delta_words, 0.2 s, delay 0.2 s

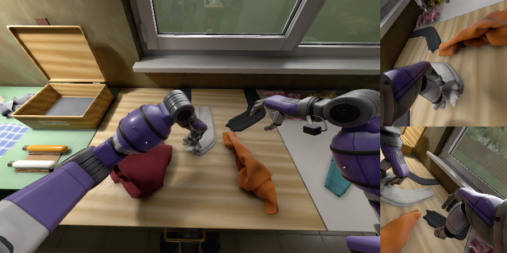R 263 361 305, -8 98 15, -46 -17 87, 55, tips 15 12 124, 21 82 126, 4 82 125, -12 82 122. L 14 458 268, -22 96 -18, -74 -28 -60, 2, tips 15 -34 125, 21 -51 126, 4 -50 125, -12 -47 122. Base. Head 0 53. Camera 1293, 0 79 61, 100 0 0

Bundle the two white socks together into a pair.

R right 0 tipaway 0 open 1t500500500i500501499m500499501r500500499 L right 9 up 2 away 7 tipnear 2 ccw 1 tipleft 3 close 2t505465484i498521490m501509495r500500500 B500500500
